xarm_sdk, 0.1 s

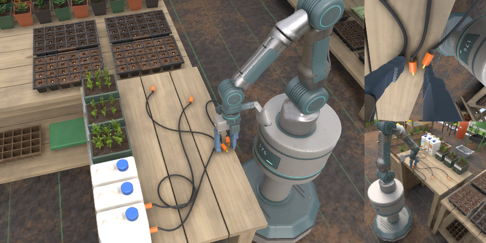R 378 -8 876, -1 17 -98, -96 27 6, 46. Base. Camera 966 598 1973, -34 -56 -76, -86 52 0
arm.set_servo_cartesian([377.7, -8.1, 876.0, 176.6, 9.4, -106.3])
arm.set_gripper_position(432)
base.move(0.0, 0.0, 0.0)

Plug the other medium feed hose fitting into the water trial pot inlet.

arm.set_servo_cartesian([376.8, -12.4, 876.0, 176.6, 9.2, -106.3])
base.move(0.1, -0.1, 0.0)
